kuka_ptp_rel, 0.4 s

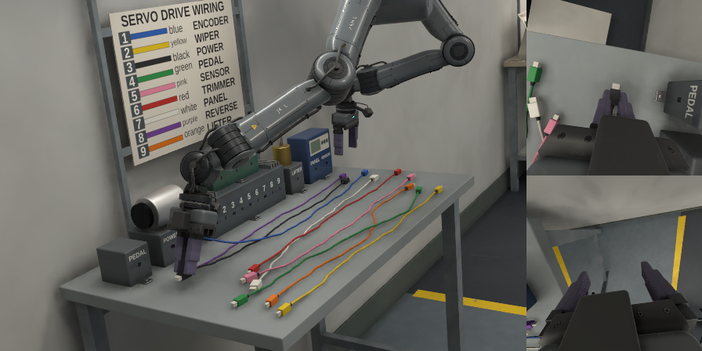R joints -39 4 -6 121 11 -76 13, 221 -238 847, 9 -2 -100, -29 -96 -1, 94. L joints 9 43 19 45 -27 -48 69, 388 779 861, 14 40 -91, 94 -34 0, 17. Torso joints 579. Base. Camera -197 2014 1411, 29 -92 -27, -96 -27 -11

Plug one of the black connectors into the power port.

R: PTP_REL {A1 0.05, A2 0.01, A3 -0.02, A4 -0.02, A5 0.01, A6 -0.02, A7 0.01}
L: PTP_REL {A1 -5.56, A2 2.92, A3 4.48, A4 6.95, A5 -11.71, A6 3.88, A7 -4.09}
L: GRIP(0.0)
